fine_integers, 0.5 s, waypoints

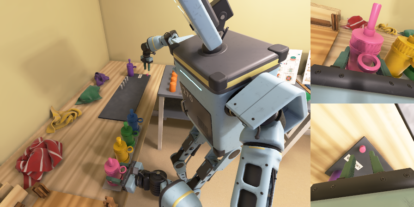R 78 -836 82, -1 0 -100, -53 85 0, 36. L 501 77 71, 78 -60 -17, -61 -80 -1, 57. Base. Camera 445 464 718, -26 -75 -61, -95 32 1
7830,-83583,8205,8640,-30133,37,3615,50072,7712,7100,20208,-6869,17035,5723,0,0,0

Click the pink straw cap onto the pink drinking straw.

7883,-83489,2675,8522,-30164,15,3674,50084,7713,7107,20215,-6880,17040,4764,10,0,0
